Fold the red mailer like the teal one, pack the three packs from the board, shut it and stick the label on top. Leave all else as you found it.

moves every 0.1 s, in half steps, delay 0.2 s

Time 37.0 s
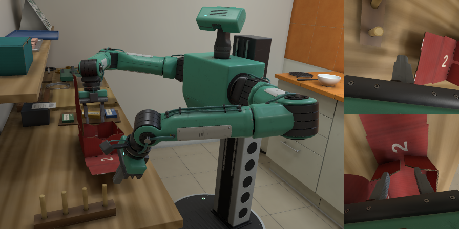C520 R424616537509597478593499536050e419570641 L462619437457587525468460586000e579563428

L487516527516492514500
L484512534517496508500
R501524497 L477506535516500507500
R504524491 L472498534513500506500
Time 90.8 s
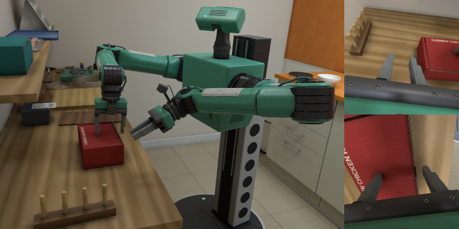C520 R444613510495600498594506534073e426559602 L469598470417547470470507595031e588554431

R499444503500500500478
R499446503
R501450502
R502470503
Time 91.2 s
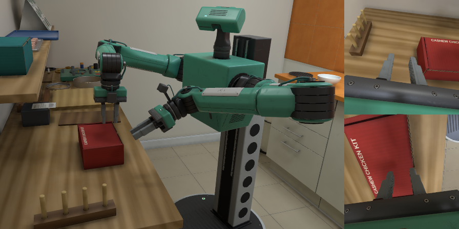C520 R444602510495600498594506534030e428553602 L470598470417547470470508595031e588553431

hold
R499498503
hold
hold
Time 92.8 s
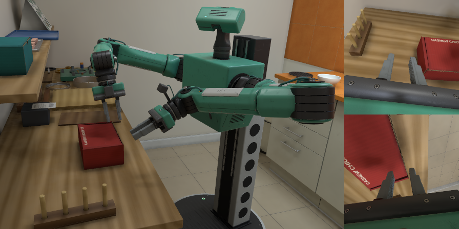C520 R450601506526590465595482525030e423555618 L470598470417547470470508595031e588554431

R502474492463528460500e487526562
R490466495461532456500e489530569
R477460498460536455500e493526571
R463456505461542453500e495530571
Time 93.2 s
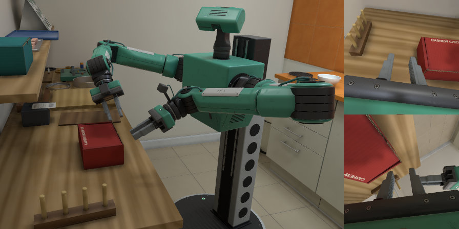C520 R450596504540565436590458514030e420560632 L470598470417547470470507595031e588554431

R446454512462546455500e499528574
R428458521462550455500e503526576
R414462533465554456500
R401470546468558456500
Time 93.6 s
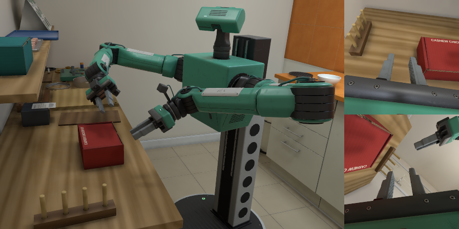C520 R439587506530530410573432502030e420564648 L470598470417547470470508595031e588554431

R394482560471560457500
R388494573474562459500e516526575
R387506588478564462500
R389518601480566465500
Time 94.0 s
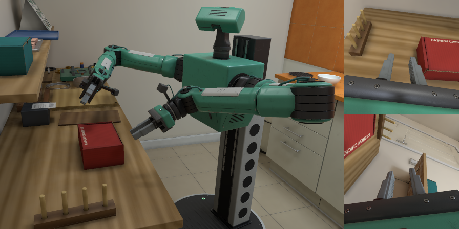C520 R416583518492505400546412492030e423570665 L469598470417547470470508595031e588554431

R397530610483564466500
R408540617487562468500
R421546623492560472500e526512552
R434550624496556474500e526506550
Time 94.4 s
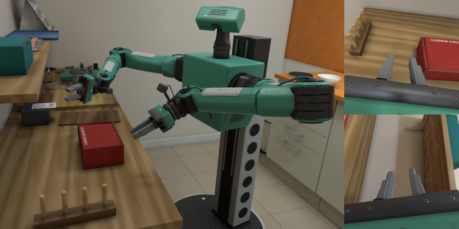C520 R393590541448501415516402489030e429575680 L469598470417547470470508595031e588553431

R448548620497552476500e525508543
R464548615499550479500e523510540
R475544606500544481500e521508534
R483540593502538485500e519506530
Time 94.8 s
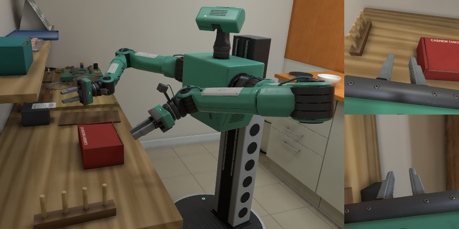C520 R382601568420512442493401489030e435577691 L469598470417547470470508595031e588553431

R492534581501532487500e516506521
R497528566503526489500
R499520550502520492500
R501512535501514494500
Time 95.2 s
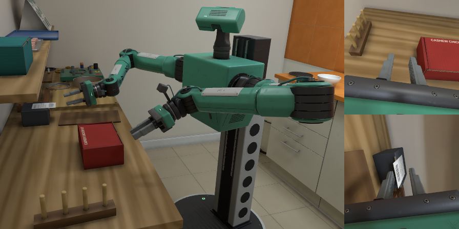C520 R379610586410522463480402492030e439578697 L469598470417547470470508595031e588554431

R502506518
R502500506
hold
hold
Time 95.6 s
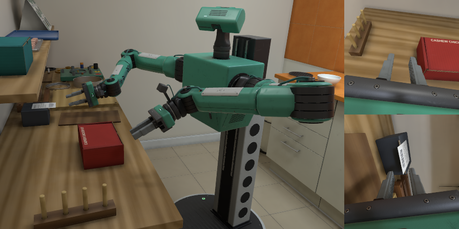C520 R379612591408524469477403493030e441579698 L469598470417547470470508595031e588554431

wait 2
R502498499
R503498498
R503498498
hold
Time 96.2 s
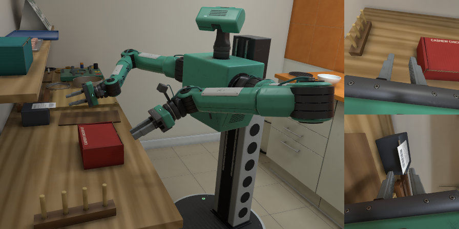C520 R379612591408524469477403493030e440579698 L469598470417547470470508595031e588554431

hold
R481506493500500504496
R462512484498500508493
R454514479496500509500
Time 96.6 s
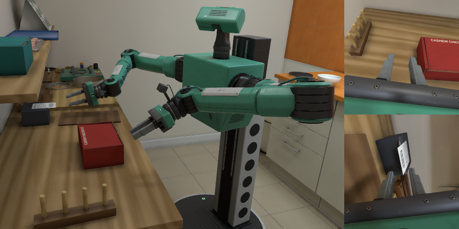C520 R377612590408523469478403492026e440579697 L470598470417547470470508595031e588554431

R454510479498498508497e479504471
R456504483e481496474
R461498487
R479498492498500501500
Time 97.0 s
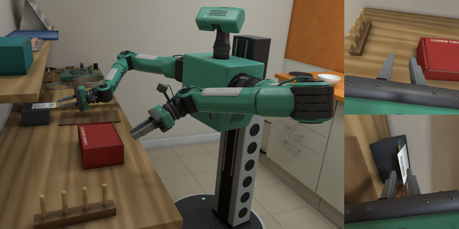C520 R367615585407518468483402493020e435580691 L469598470417547470470508595031e588554431

R493498497
hold
R503496501500500500480
hold
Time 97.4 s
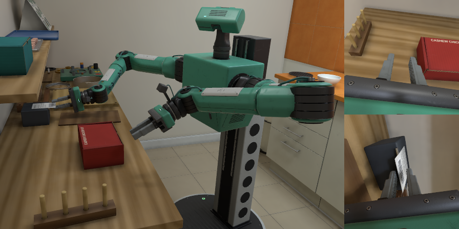C520 R363615584407517468484401494020e434580689 L469598470417547470470508595031e588554431

hold
hold
hold
hold
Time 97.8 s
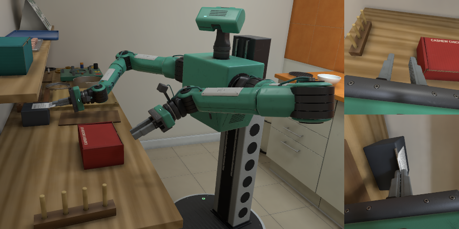C520 R363614584407517468484401494000e434580689 L469598470417547470470508595031e588554431

R516458507499500503500 L481502519507498481495
R535418511 L461504536515496464490
R561408507500492500500 L453500549517496459500
R575426491502480496500 L457500548517496456495e399428538
R577456456504464495500 L456500547517496456500e401438541
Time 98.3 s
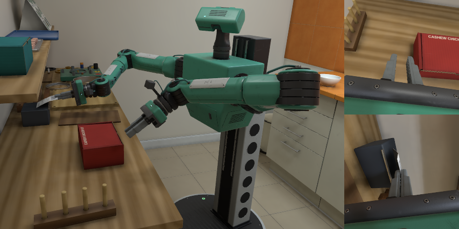C520 R370602585408516465485401494000e438577694 L462599476429565473469506595021e573543434

R574482425503448498500 L455502545518496458495e403456542
R569494411503440498500 L455504545518496458500e405472544
R572496412503438498500 L458500546518496458497e405484544
R575496413502438499500 L459498547518496458500e405496544
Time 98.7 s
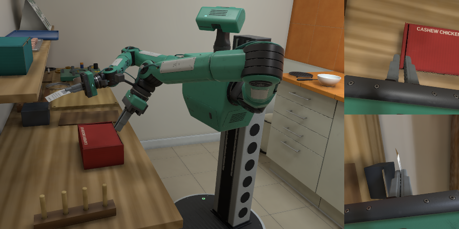C520 R386596572425520437486402486000e441574698 L452600486455587481468504595011e552532444

R576496414503438498500 L459498547518496458495e404506546
R576498414503438498500 L459498547518498458500e403514552
R577502416503438498500 L461496543519498462500e409520550
R580508417503438498500 L478496528511498476500
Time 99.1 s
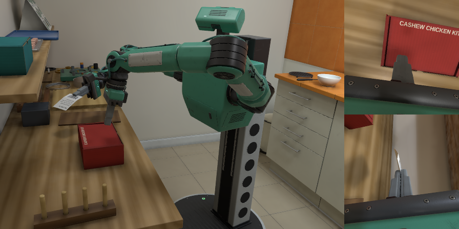C520 R402595554460522411493402479000e438570694 L443600497486599493466502594000e531532454

R579510419503440498500 L495498508505498492500
R580512421503440498500
R578514425503440498500
R567516437503448498500e468474404
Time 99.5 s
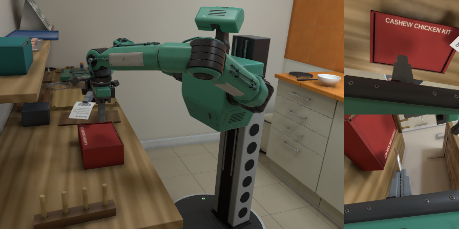C520 R418597536503524403502403476000e430558678 L440599501497600499465500594000e524534458

R553512453502458499500
R533506474502476499500
hold
hold
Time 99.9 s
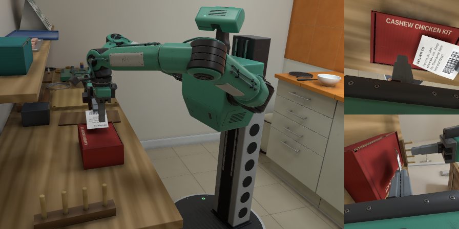C520 R429600526533526409508403475000e425554662 L439600501497600499465500594000e524534458

hold
hold
hold
L503498498
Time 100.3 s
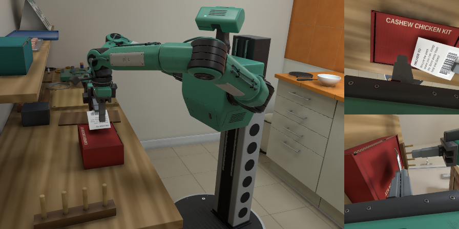C520 R430600526533526409508404475000e425553662 L439599501497600499465500594000e524534458

L505498497
hold
hold
hold
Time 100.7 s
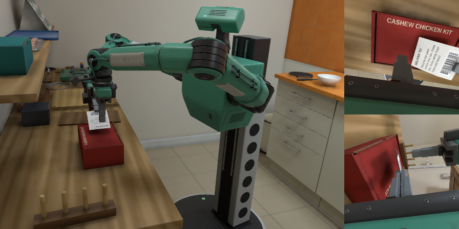C520 R430600526533526409508404475000e425553662 L440599500497600499465500594000e525534458

R503514493498498501500 L490512514
R504530488 L475526525
R501538487500498500500 L472540527
R502534492 L482544523
R504528495 L493542516e479516511
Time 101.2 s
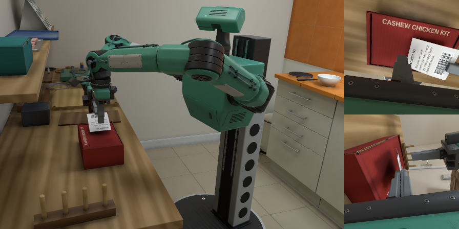C520 R430605524534526409509403476000e424558659 L436603504497600499465500594000e519537461

R505522497499500503500 L501536509
R504510500 L502526503
R503502501 L503520501
L502514499
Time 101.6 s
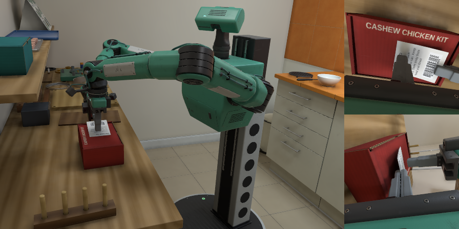C520 R430611523534526410510403476000e423562658 L434612507497600499465500594000e516540462

L502512499
L503506501
hold
hold
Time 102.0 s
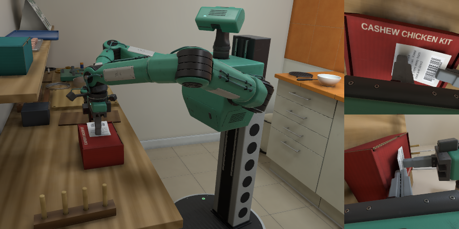C520 R430611523534526410510403476000e423562658 L434615507497600499465500594000e516541462

R502492499499500498512
R501486502501500497514
R495488515
R490490532 L502502499
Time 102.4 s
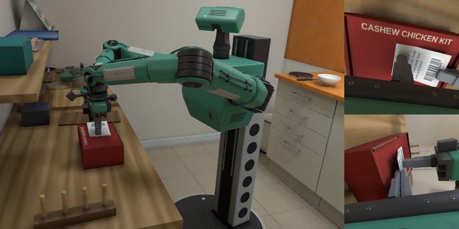C520 R430610523534525409510403477014e423561658 L434615507497600499465500594000e516541462

R480488555504500502500 L503482498
R477484572508498505506e523456544 L501464502
R476474574513498506500e529444546 L492468529
R475462573519500507520e533448548 L483492551
